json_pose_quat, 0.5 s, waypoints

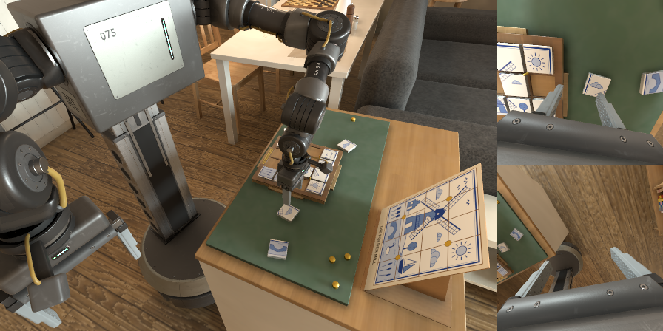R 499 -360 352, 0 0 -100, 0 -100 0, 110. L 493 139 71, -1 0 -100, 12 -99 0, 62. Base. Camera 788 -327 724, -51 51 -70, 75 66 -7
{"right": {"position": [0.499, -0.360, 0.352], "rotation": [0.000, -1.000, 0.001, -0.001], "gripper": 0.110}, "left": {"position": [0.493, 0.139, 0.071], "rotation": [0.002, -0.998, -0.058, 0.003], "gripper": 0.062}, "base": [0.000, 0.000, 0.000]}

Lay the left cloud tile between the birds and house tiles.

{"right": {"position": [0.498, -0.359, 0.353]}, "left": {"position": [0.503, 0.104, 0.063], "rotation": [0.001, -0.999, -0.051, 0.001], "gripper": 0.061}}
